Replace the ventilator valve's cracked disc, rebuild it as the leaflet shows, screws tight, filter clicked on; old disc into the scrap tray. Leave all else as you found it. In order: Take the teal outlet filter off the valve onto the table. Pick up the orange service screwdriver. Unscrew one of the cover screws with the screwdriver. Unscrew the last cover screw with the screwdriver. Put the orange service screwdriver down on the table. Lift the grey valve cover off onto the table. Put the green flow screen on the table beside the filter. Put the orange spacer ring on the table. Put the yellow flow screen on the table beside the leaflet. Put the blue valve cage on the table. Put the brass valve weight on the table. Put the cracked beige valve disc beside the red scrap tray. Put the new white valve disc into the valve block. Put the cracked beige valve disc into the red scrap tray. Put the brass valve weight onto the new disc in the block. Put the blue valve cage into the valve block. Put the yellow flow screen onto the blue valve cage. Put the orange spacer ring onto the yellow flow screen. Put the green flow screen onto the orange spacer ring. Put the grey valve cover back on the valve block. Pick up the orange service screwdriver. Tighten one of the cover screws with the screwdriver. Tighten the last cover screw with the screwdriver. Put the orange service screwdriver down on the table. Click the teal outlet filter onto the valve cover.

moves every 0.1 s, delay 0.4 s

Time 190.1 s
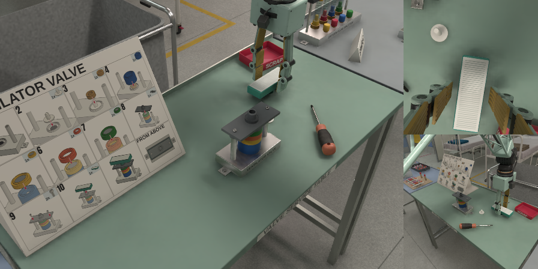C541 R552670512500600500429500570074e635520458

R515494471499533500500
R516500467499538500500
R516501466499539499500
R517500465499539499500
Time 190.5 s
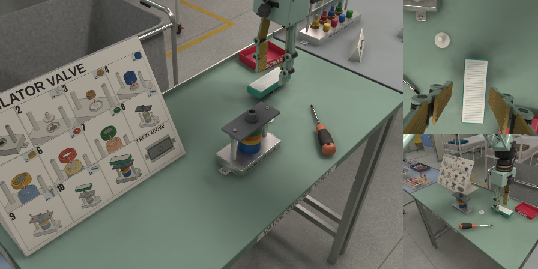C541 R554662507499600501443499582069e638512454

R517500467499539499500
R517501467499539499500
R516501466499539499500
R516502467498539499500
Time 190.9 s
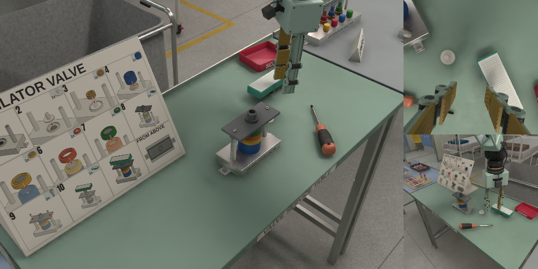C541 R561662494499600501495499600058e641503446

R516501467498539499500
R516502467498539499500
R517501466499539499500
R517501466499538499500
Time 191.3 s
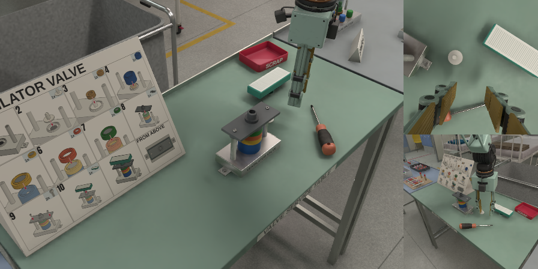C541 R568662480499600501549499587058e644496439

R516502467499538499500
R515501470499535499500
R513501475499530499500
R509500482499521500500
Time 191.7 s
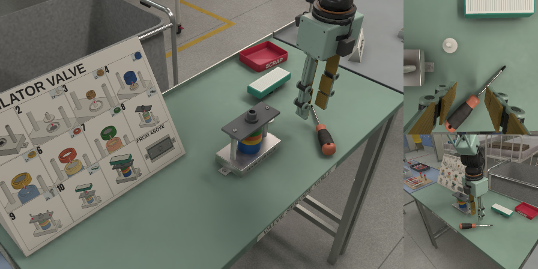C541 R575663466499600501588500548058e646490432

R506500489498513500500
R503501495498506499500
R500501499
hold
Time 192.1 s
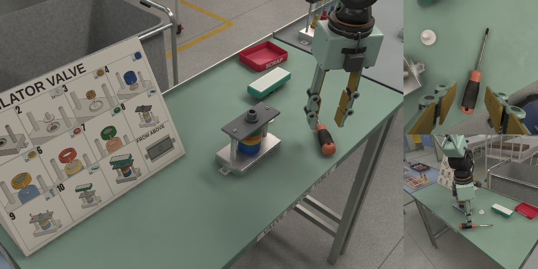C541 R580663456499600501600501506058e648486426

hold
hold
R500500500
R500501500
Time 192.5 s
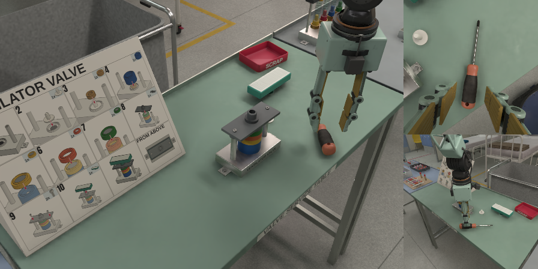C541 R581664454500600500600500501058e648486426

R499507500
R499514501
R499522501500499500500
R500525500
R500522500
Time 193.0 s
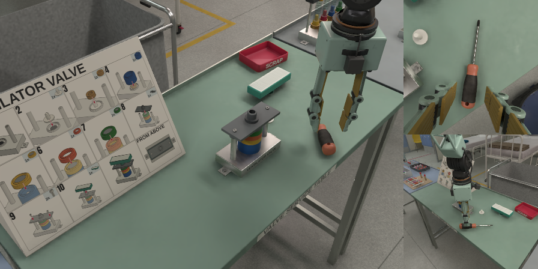C541 R581664454500600500600500501058e647486426

R500515500
R500506500
hold
R500500500
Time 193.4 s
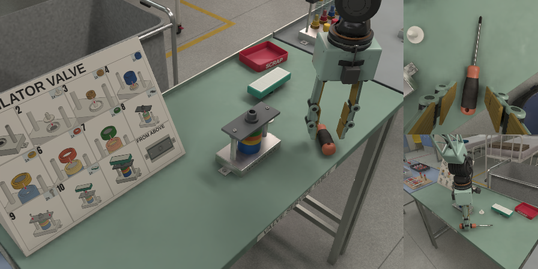C541 R581673455501600499600499502058e642492428

R500500500500500500460
R500500500500500500460
R500500500500500500460
R500500500500500500460
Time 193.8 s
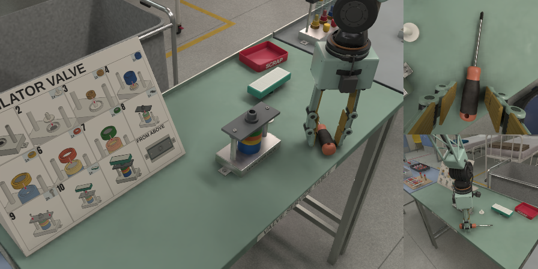C541 R581675455500600500600500502058e641493429

R500500500500500500460
R500500500500500500467
hold
hold
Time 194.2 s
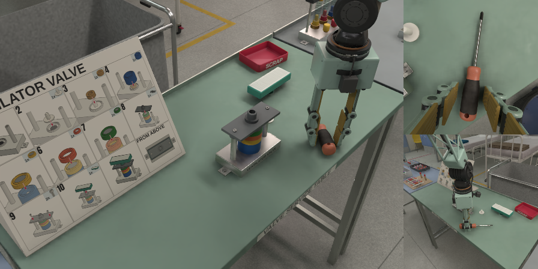C541 R581675455500600500600500502038e641493429

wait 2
R500492500
R499483499500499500500
R496469493497497500500
R491460486494493499500
R487454479490490498500
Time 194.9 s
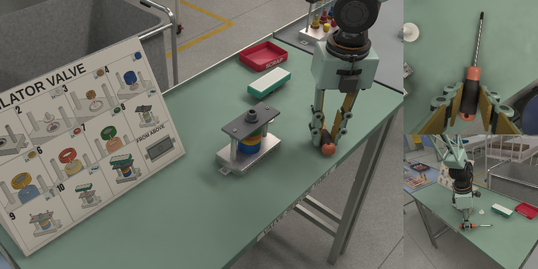C541 R581675455500600500600500502032e642493428

R484454474487488498500
R484455472485487497500
R483455471485486497500
R483455471485486497500
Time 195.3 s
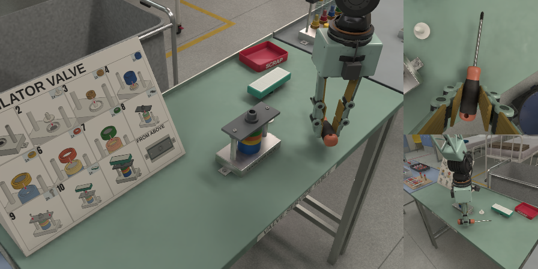C541 R579662451501600495600500509032e648486425

R483455471485486496500
R483456470485486495500
R482460469484485494500
R480471467484484492500
